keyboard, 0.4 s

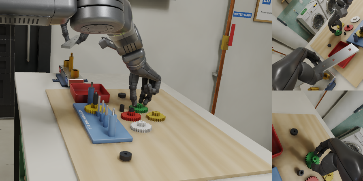R 43 316 983, 0 100 0, 64 0 77, 25, tips 15 26 125, 24 66 126, 6 66 126, -10 40 66, -21 39 59. L -196 174 1155, 0 100 0, -100 0 -1, 23, tips 15 -27 124, 24 -65 125, 6 -65 125, -10 -43 56, -22 -42 51. Base. Camera 355, 3 28 96, 99 -10 0

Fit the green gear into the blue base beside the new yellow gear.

R> f5 x16 thumb 0 5 0 index 0 -7 0 middle 0 -7 0 L> x15
